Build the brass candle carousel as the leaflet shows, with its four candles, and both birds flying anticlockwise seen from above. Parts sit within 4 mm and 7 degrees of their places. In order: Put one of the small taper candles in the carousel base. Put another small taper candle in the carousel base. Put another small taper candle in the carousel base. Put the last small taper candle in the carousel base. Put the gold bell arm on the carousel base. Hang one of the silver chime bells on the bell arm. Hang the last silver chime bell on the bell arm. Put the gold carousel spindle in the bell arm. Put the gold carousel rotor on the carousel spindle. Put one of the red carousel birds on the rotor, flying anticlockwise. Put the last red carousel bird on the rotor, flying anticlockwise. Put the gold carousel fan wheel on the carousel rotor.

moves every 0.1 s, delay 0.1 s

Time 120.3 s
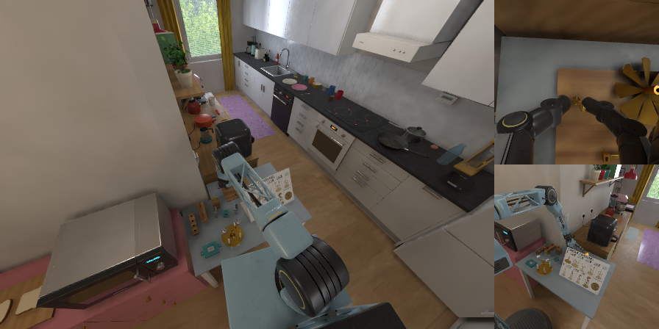C547 R454794461489591540592494540014t500480676i530623658m500517678r470622659e479630381

hold
Rt500503500m500498500r500503497
Rt500504500m500496500
Rt500504500
Rt500504500m500496500
Rt500504500m500496500
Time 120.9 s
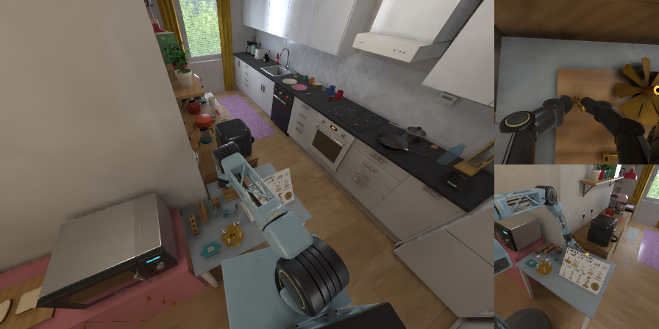C547 R454794461489591540592494540008t500483676i530624658m500514678r470621660e479630381

Rt500504500m500496500
Rt500504500m500496500
Rt500499500m500499500
Rt500503498i500499500m500494497r500503498
Rt500506497i500496503m500489495r500499501
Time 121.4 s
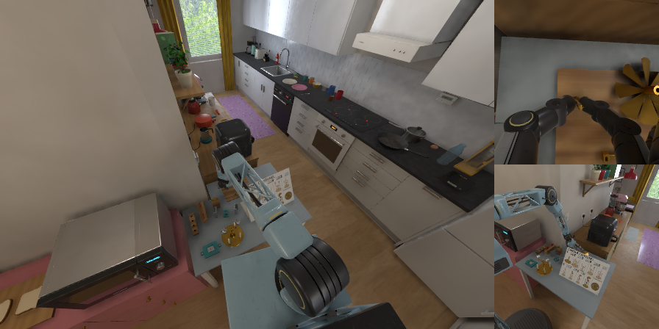C547 R454794461489591540592494540002t500486676i530624658m500512678r470621660e479630381

Rt500510496i500492506m500486493r500494505
Ri500493506m500487494r500492506
R500497500i500495504m500487494r500491507
R500491500t500509496i500497502m500486494r500492505
R500483499i500497502r500492505
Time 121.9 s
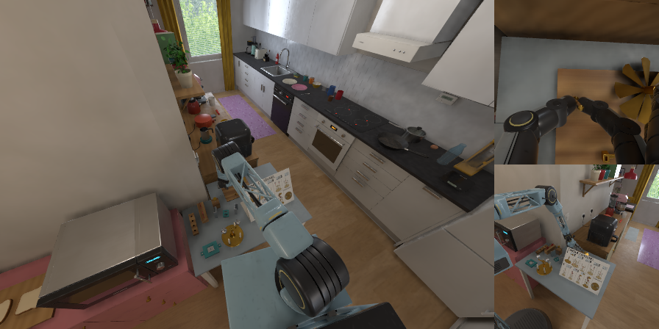C547 R454794461489591540592494540000t500488675i530612668m500510677r470613666e479630381

R501474498500498500500r500492505
R500465495500495500500t500510496i500497502m500485493r500492505
R500458488500492500500m500484493r500492504
R499458478500489500500t500512495m500482492
R497464466500487500500r500496502
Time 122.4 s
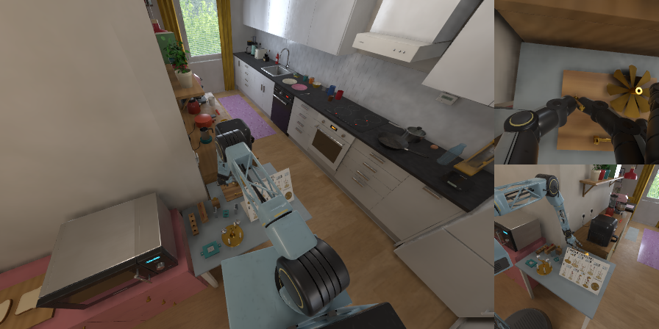C547 R454778458486591539588493547000t500488675i530607671m500510677r470601674e484615383

R497474456499486500500r500495502
R496483449499485500500
R498489447499485500500
R499492446499484500500
R502492446499483500500
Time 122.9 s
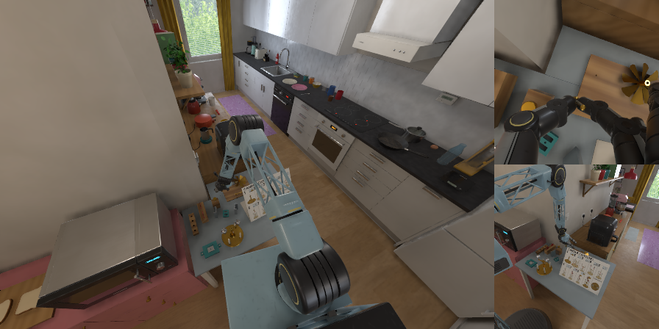C547 R452767434477591535574492567000t500488675i530607671m500510677r470595676e499597386

R504493446499482500500
R507493446499482501500
R511493447499482501500
R515493448499482500500e525492504
R517493448499482500500e521491502
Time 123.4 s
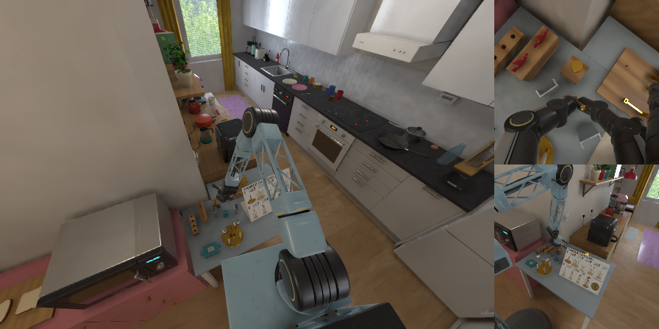C547 R455763407468591526550492586000t500488675i530607671m500510677r470595676e513591388

R519493449499483500500e524493503
R522493450499484500500e526495503
R525492453499484500500e525495502
R527493453499485500500e524495502
R528493455499487500500e523497502
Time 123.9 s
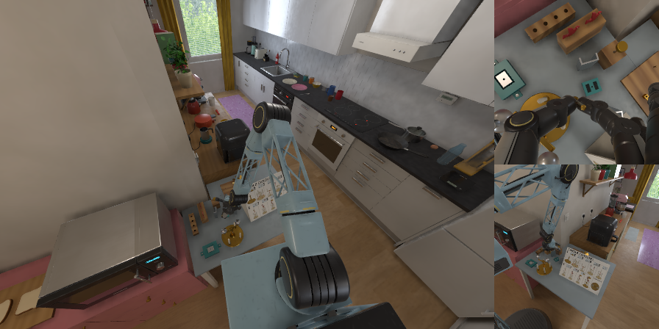C547 R465759382462591516522492597000t500488675i530607671m500510677r470595676e523587389

R527495458499489500500e520499502
R525497464499490500500e516501502
R520500471499492500500e513503502
R515502479499495500500e510504503
R510505486499497500500e505507503
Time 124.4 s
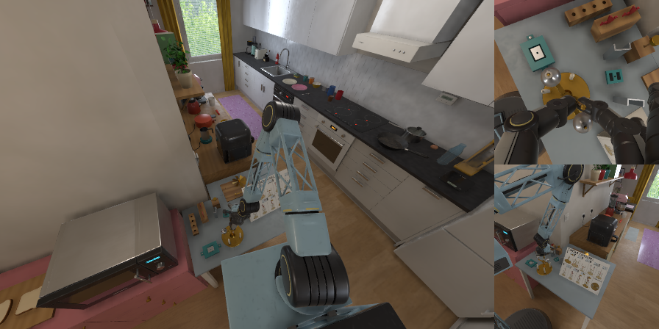C547 R477757363460591509505493600000t500488675i530607671m500510677r470595676e532586390

R505504492e501506502
R502503497e501504501
hold
hold
hold
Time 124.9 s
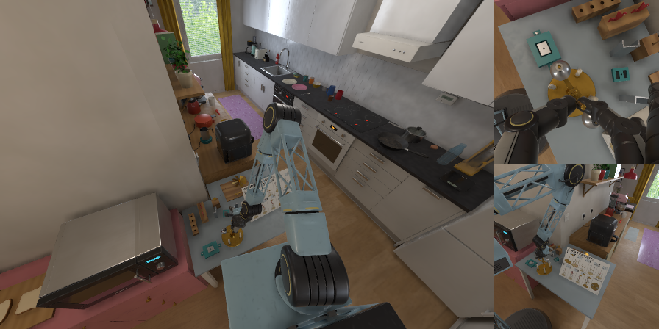C547 R479758360460591507503493600000t500488675i530607671m500510677r470595676e533589391

R499500500
R497501500
R496502500501500501500
R496502501501500502500
R496502501
R497502501
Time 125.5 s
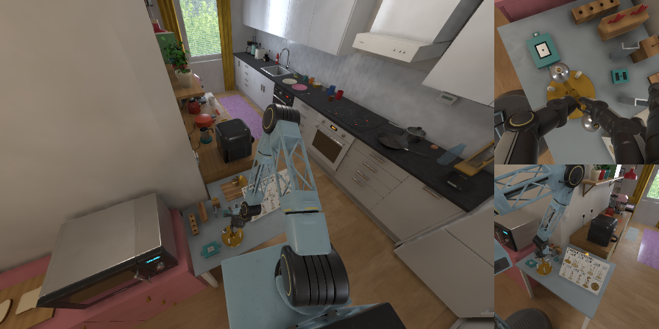C547 R478759360458591508504493600000t500488675i530607671m500510677r470595676e533590392

R497503500501500501500
R498504500
R500505499
R500505500
R500505500
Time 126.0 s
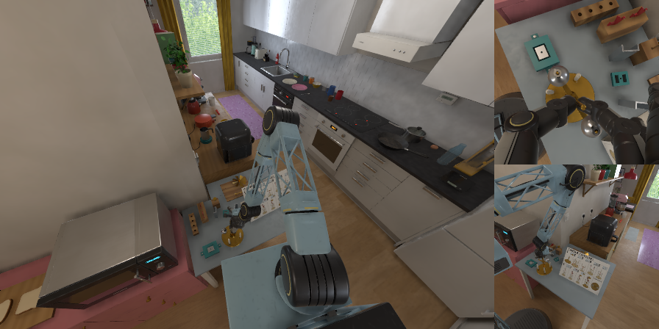C547 R476761360457590509504492600000t500488675i530607671m500510677r470595676e533593393

R500505500
R500505500
R500505500
R500505500
R500505500
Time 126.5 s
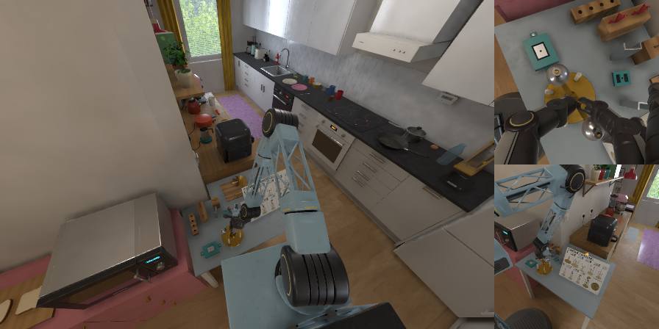C547 R476763361457590509504492600000t500488675i530607671m500510677r470595676e533596393

R500505500
R500505500
R500505500
R500499500
hold
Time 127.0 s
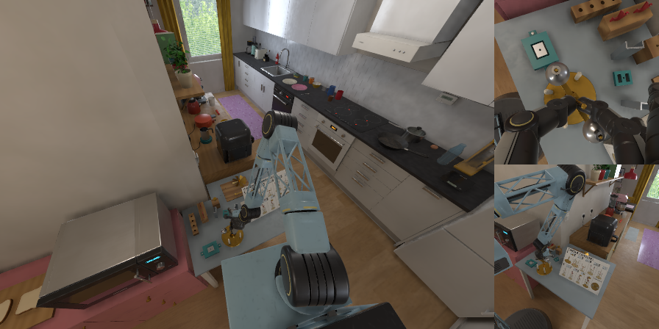C547 R476766361457590509504492600000t500489675i530607671m500509677r470595676e533598394

hold
Rt500510496m500485493
hold
hold
R500500500m500484492
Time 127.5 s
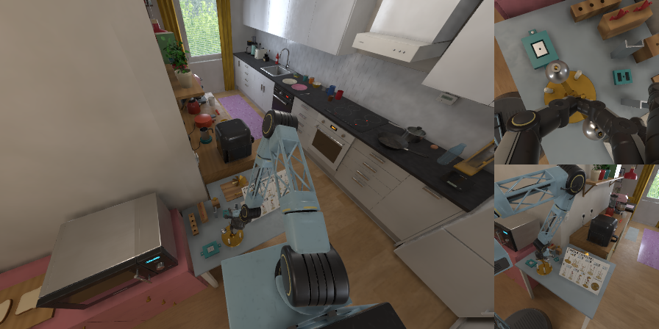C547 R477765361457590509504492600000t500491674i530607671m500505676r470595676e533598394

hold
hold
hold
R500500500
hold
hold
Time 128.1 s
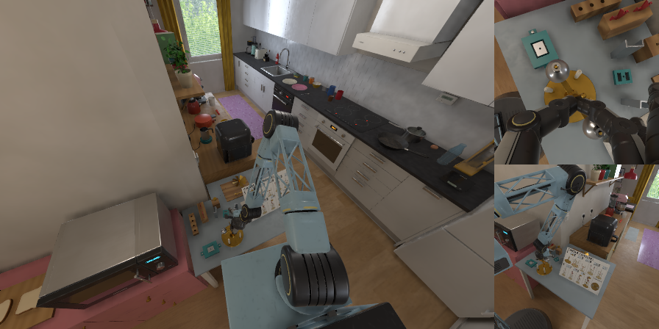C547 R477765361457590509504492600000t500491675i530607671m500506676r470595676e534598394

Rt500509495m500484492
Rt500505497i500505496m500491495r500508496
R498500500t500498499i500509494m500501499r500517491
R496499499t500493501i500510492m500508502r500517491
Rt500489501i500512491m500512502r500516490
Rt500489501i500509493m500512502r500513491
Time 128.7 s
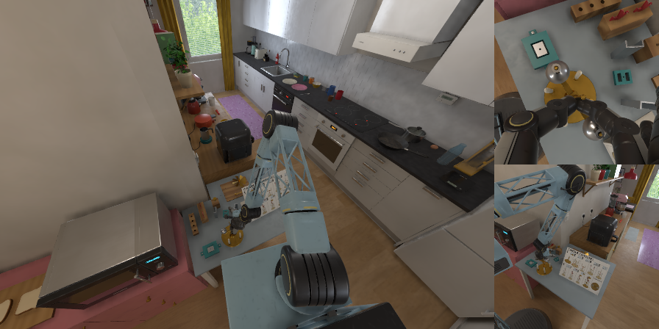C547 R477765361457590509504492600000t500488674i530615665m500510677r470611668e533598394

Rt500489501i500507494m500511501r500510492
Rt500490501i500503497m500509501r500507494
Rt500490500i500502498m500509500r500504496
Rt500491500i500505496m500509500r500503497
hold
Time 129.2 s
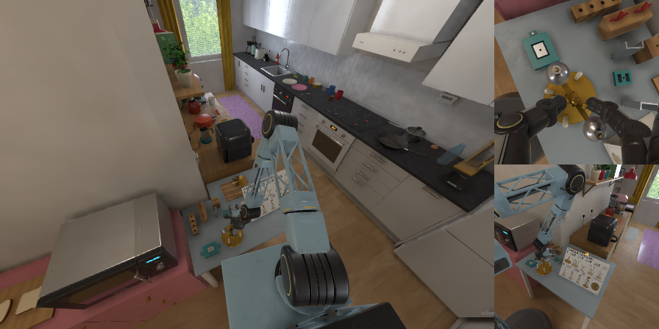C547 R476765361457590509504492600029t500473676i530621661m500525678r470623658e533598394

Rt500497500i500503497m500503500
hold
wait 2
R500499500t500501501m500499500
R500494500
R500487500t500501500
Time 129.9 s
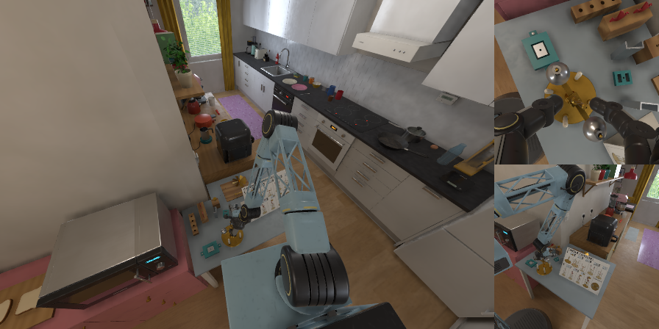C547 R476765360457590509504492600037t500469676i530624657m500529678r470624657e533597394

R500477500
R500469501
R500459504
R501452507499500500500
R503450516
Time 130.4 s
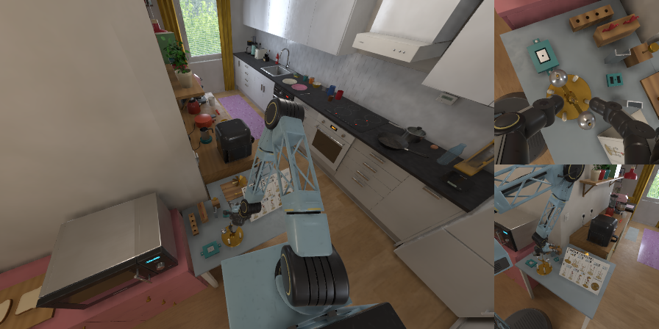C547 R477750361457590509504492600036t500469676i530624657m500529678r470624657e535584389

R505454526499500499500
R507466538
R509478548499501499500
R511490554
R511496556
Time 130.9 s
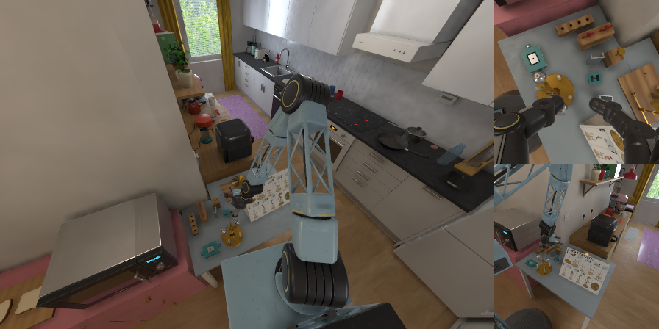C547 R480732379459591508505493600036t500469676i530625657m500529678r470624657e546561378

R511500556500501500500
R511500556500501499500
R510500555500501499500
R510500555500501499500
R511500555
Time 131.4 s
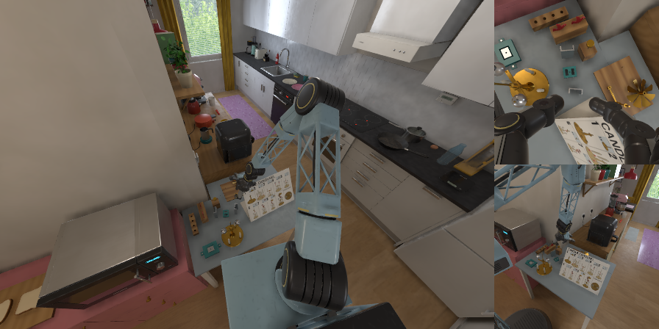C547 R485732407460591508505494600036t500469676i530625657m500529678r470624657e558564379

R511500555500501499500
R511499555
R510501555500502499500
R510508553
R509517549
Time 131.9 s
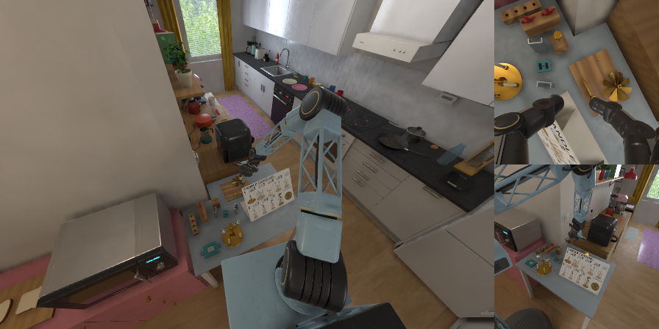C547 R491732435462592508507495600036t500469676i530625657m500529678r470624657e565573383

R507531539500501499500
R505543529
R503552519501502499500
R503555514501502499500e495548515
R502555509e495548513
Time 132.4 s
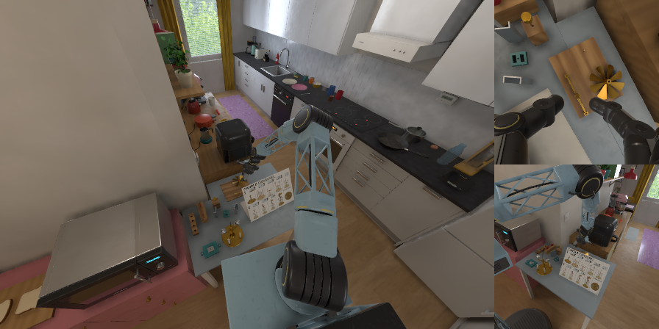C547 R494751451463593507509496600036t500469676i530625657m500529678r470624657e564593391

R501556506501501499500e494548511
R500554503e492545509
R500552502501501499500
R501544501
R500536500
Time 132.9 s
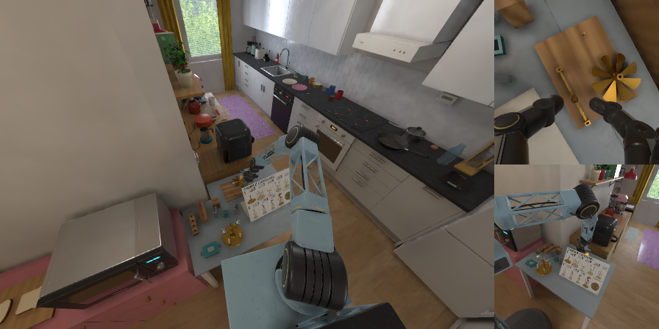C547 R494778454464593508510496599036t500469676i530625657m500529678r470624657e562618396

R499525499
R499516499
R500508500
hold
hold
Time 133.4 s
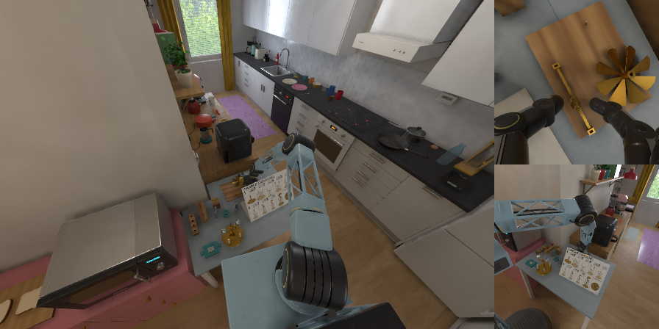C547 R494788454464593508510495599036t500469676i530625657m500529678r470624657e560629397

hold
R499504499t500503500m500496500
R498509498t500505500m500494500
R499516498m500495500
R500518499500500499500t500502500m500496499r500500501
R500517500t500506499i500496504m500490497r500496504
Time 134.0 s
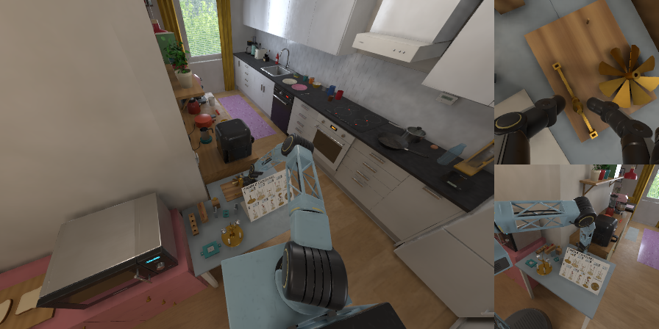C547 R494792453464593508510495599028t500473676i530625657m500524678r470624657e559632397

R499514499t500501500i500501500m500499500r500500501
R500510500m500502500
R501506500m500505501r500502498
R500503500r500501499
Rr500502498
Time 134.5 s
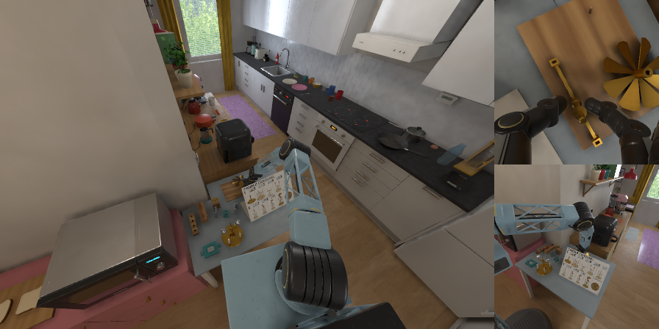C547 R494798453465593508510495599024t500475675i530624658m500522678r470623658e557638397

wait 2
Rt500501500m500499500r500502498
Rt500504500m500496500
hold
Rt500504500m500496500
Rt500504500m500496500
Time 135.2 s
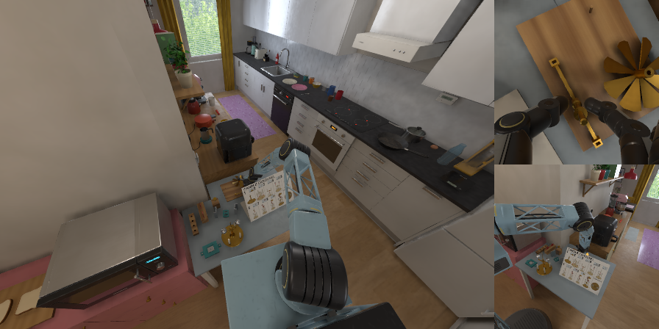C547 R494798454465593508510495599020t500478676i530624658m500520678r470622659e557638397

Rt500504500m500496500
Rt500504500m500496500
Rt500504500m500496500
Rt500499500m500499500
Rt500504498i500499501m500492497r500501499
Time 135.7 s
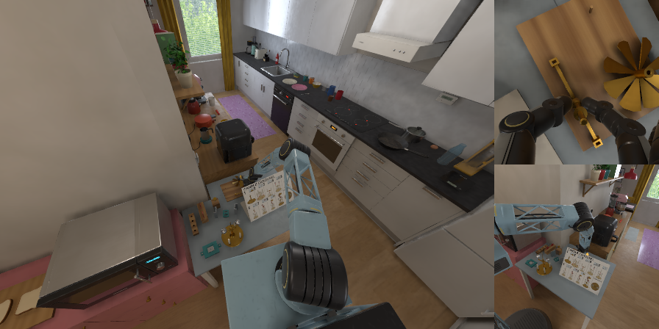C547 R494798454465593508510495599011t500482676i530624658m500516678r470622659e557638397

Rt500509496i500495504m500484493r500497502
Rt500513495i500491507m500480491r500493506
R500499499i500492507m500482492r500492506
R500493499i500492506m500482492r500494504
R500486500t500512495i500492506r500495503
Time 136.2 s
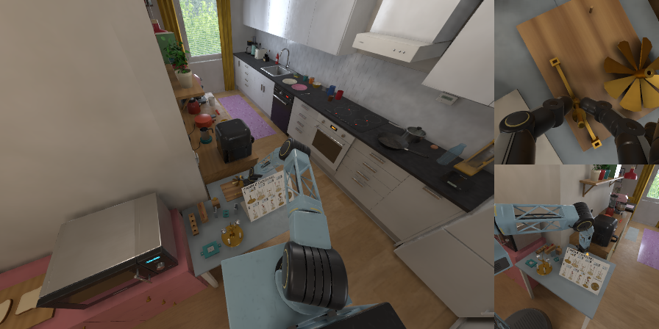C547 R494798453465593508510495599008t500483675i530616664m500515677r470613667e557638397

R500475500500502500500i500492505r500493504
R500467500500505500500i500492505r500492505
R500456499500508500500i500493504r500492505
R499449498499510500500i500493504r500493504
R499444498499512500500
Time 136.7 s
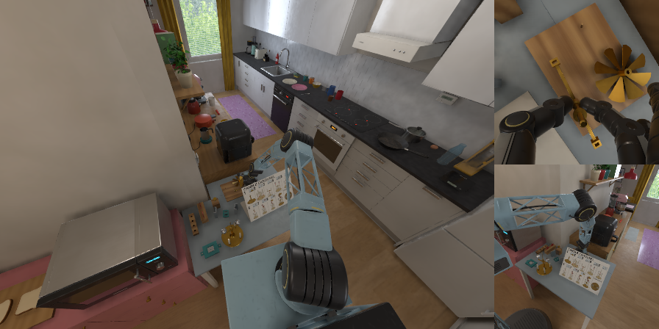C547 R494783453466593512518494598008t500483675i530604672m500515677r470603673e557624397

R499442497499513500500i500495502
R499442495500514500500i500496502r500497501
R498442493500515500500
R497442491499516500500i500496502r500497501
R497443489499517500500i500497501r500497501
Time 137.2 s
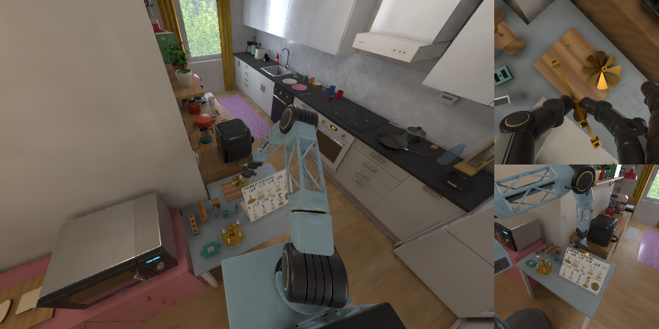C547 R493754451469593520542494591008t500483675i530598675m500515677r470597675e550592393

R496444484499517500500
R495447478500518500500
R492457468500518499500
R489470457499518499500
R487484449499519500500
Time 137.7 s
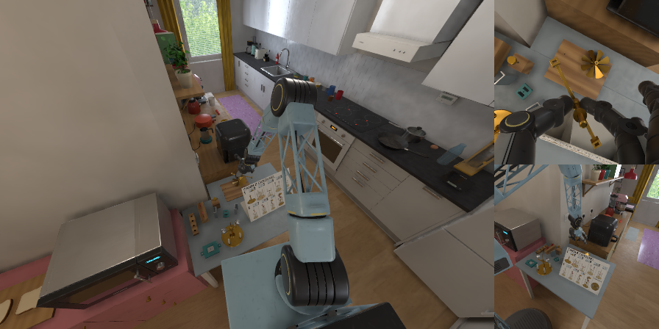C547 R491729440477593528568495573008t500483675i530595676m500515677r470595676e536563379

R488494445499519500500
R488500442500519499500e449483476
R487501442500518499500e447486475
R486501442500518499500
R487501442499518499500
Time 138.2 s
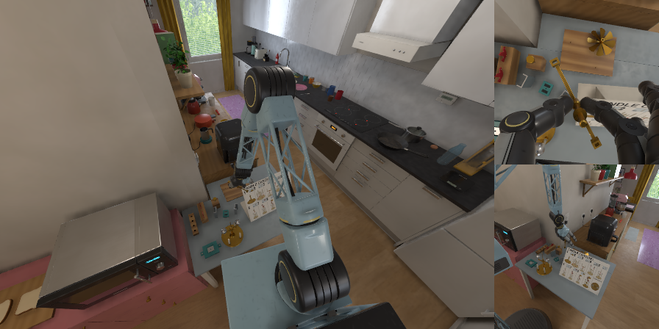C547 R485726412487593534588495547008t500483675i530595676m500515677r470595676e515550366

R488501442499518499500
R487501442499518499500
R487501442500517499500
R487501442500516500500
R488503443500515500500
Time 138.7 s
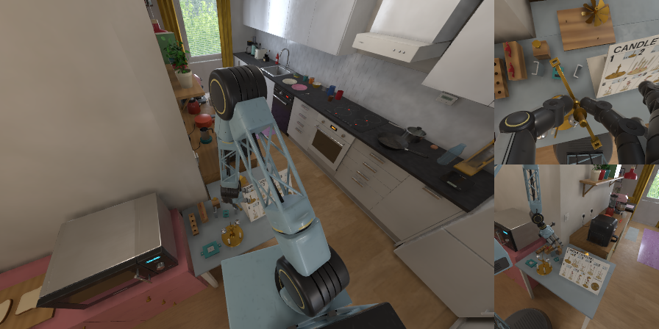C547 R479726383498593536598495518008t500483675i530595676m500515677r470595676e495547354

R488506444499514499500
R489515451499513499500
R490523459499511500500
R495528474500508500500
R498527486499506500500e480530510
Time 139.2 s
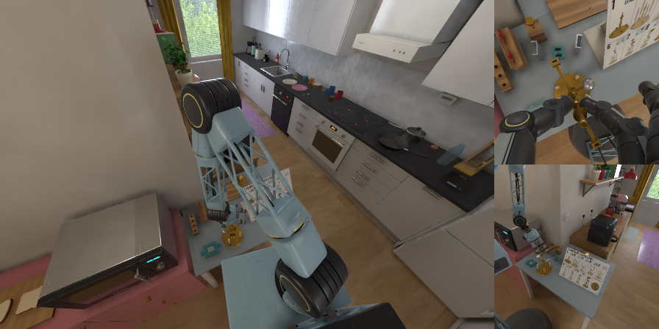C547 R474732359506593535600495495008t500483675i530595676m500515677r470595676e479552348

R499521493499504500500
R499514497
R500506499500501500500
hold
hold
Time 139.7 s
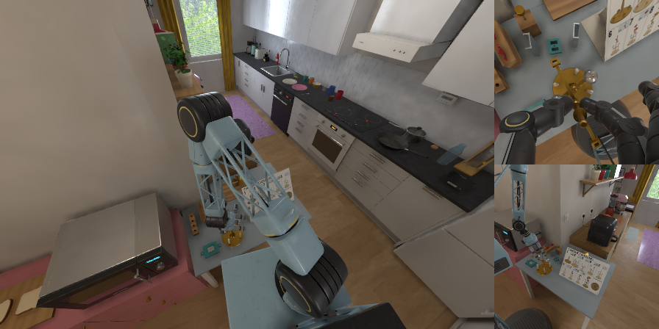C547 R474740356508593535599495490008t500483675i530595676m500515677r470595676e472562352

hold
R500500500
R501500502
R501501503
R501501505
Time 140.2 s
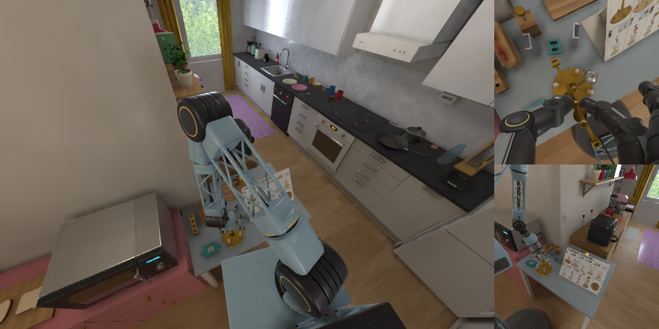C547 R474740356508593535599495490008t500483675i530595676m500515677r470595676e472562352

R501501506
R502500506
R502500506
R502501506499500499500
R501501506
